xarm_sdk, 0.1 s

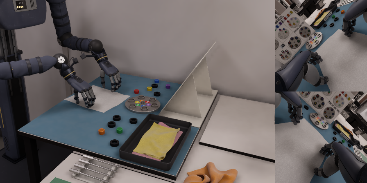R 447 20 15, 1 0 -100, 97 24 1, 55, tips 15 12 124, 21 81 125, 4 83 125, -13 83 121, -27 84 109. L 439 208 24, 1 0 -100, -99 13 -1, 55, tips 15 -12 125, 21 -82 125, 4 -82 125, -13 -83 122, -27 -84 109. Base. Camera 1391 -921 670, -51 75 -41, 82 57 2
right.set_servo_cartesian([446.8, 20.4, 14.5, 179.7, -0.1, 104.2])
right.set_gripper_position(490)
right.move_thumb(15.0, 11.6, 124.4)
right.move_index(21.1, 81.3, 125.3)
right.move_middle(4.2, 82.5, 125.3)
right.move_ring(-12.6, 82.8, 121.3)
right.move_little(-27.3, 84.4, 109.3)
left.set_servo_cartesian([438.9, 207.5, 24.2, -179.3, 0.0, -97.7])
left.set_gripper_position(489)
left.move_thumb(15.1, -11.9, 124.5)
left.move_index(20.8, -82.3, 125.4)
left.move_middle(4.0, -82.1, 125.4)
left.move_ring(-12.6, -82.8, 121.6)
left.move_little(-27.4, -84.0, 109.0)
base.move(0.0, 0.0, 0.0)

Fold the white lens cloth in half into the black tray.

right.set_servo_cartesian([446.3, 20.0, 10.2, 179.7, 0.0, 104.0])
right.set_gripper_position(483)
right.move_thumb(17.0, 12.0, 124.8)
right.move_index(21.1, 81.5, 125.3)
right.move_middle(3.2, 82.5, 125.3)
right.move_ring(-12.6, 82.8, 121.2)
left.set_servo_cartesian([438.7, 207.4, 21.9, -179.4, -0.1, -97.9])
left.set_gripper_position(487)
left.move_thumb(15.1, -12.0, 123.7)
left.move_index(21.1, -82.7, 125.5)
left.move_middle(4.0, -81.9, 125.4)
left.move_little(-27.5, -84.7, 109.2)
